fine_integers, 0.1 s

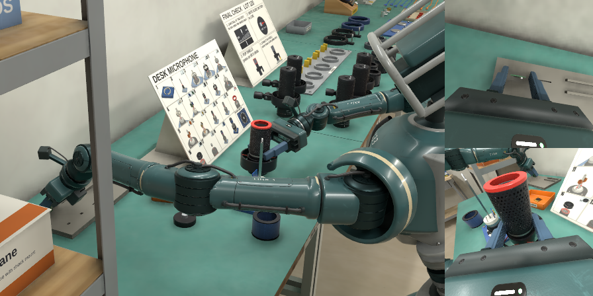R 476 -14 93, 20 95 -25, 98 -20 1, 53. L 717 483 34, 61 18 -77, 28 -96 0, 44. Base. Camera -403 1163 795, 59 -68 -43, -75 -66 3
47631,-1366,9253,-15615,-12765,-12116,5317,71741,48311,3361,-28356,-4051,-10273,4372,0,0,0

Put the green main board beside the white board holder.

47621,-1369,9294,-15606,-12756,-12125,4366,71681,48390,3361,-28346,-4060,-10283,372,-20,6,0
